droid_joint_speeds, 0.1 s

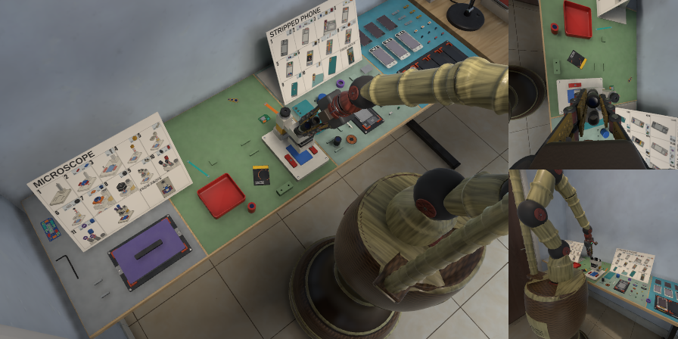R joints 8 -33 51 121 26 18 -112, 442 -16 1065, 44 8 -90, 89 -18 42, 25. Torso joints 280. Base. Camera 119 619 2092, 29 -35 -89, -73 -68 3

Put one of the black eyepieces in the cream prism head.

[0.00, -0.05, 0.07, 0.00, 0.07, -0.05, -0.07, 1.00, 0.000, 0.000, 0.000, 0.00]
